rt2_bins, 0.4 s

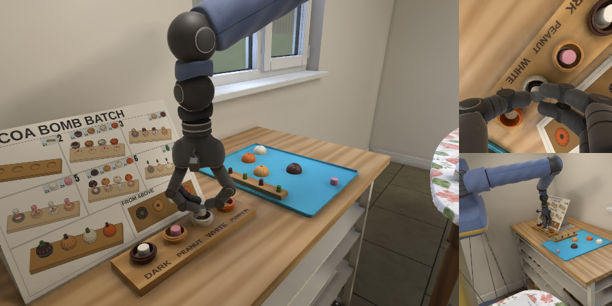R 668 177 57, 0 -1 -100, 64 77 -1, 9, tips 0 -17 159, 15 14 160, -15 14 160. Base. Camera 173 450 415, 76 -54 -37, -58 -81 -1

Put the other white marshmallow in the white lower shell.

0 128 128 119 128 128 128 242 128 127 128 128 128 128 128 128 128 128 128 128
